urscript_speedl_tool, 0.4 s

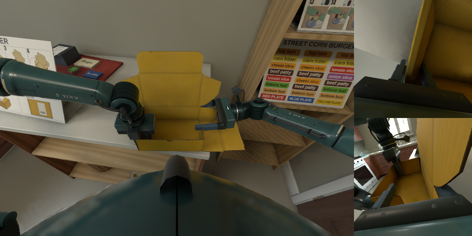R 73 400 346, -99 17 -1, 0 1 100, 94. L -123 443 275, 0 100 8, 100 0 0, 39. Base. Head 0 50. Camera 472, 0 77 64, 100 0 0

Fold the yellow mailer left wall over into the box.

speedl(in_tool([0.000, 0.000, 0.000, 0.00, 0.00, 0.00]), a=5) # right
rq_move(37) # right
speedl(in_tool([0.039, -0.001, 0.006, 0.00, 0.39, 0.00]), a=5) # left
rq_move(171) # left
set_base([0.000, 0.000, 0.000])
set_head([0.00, 0.00])
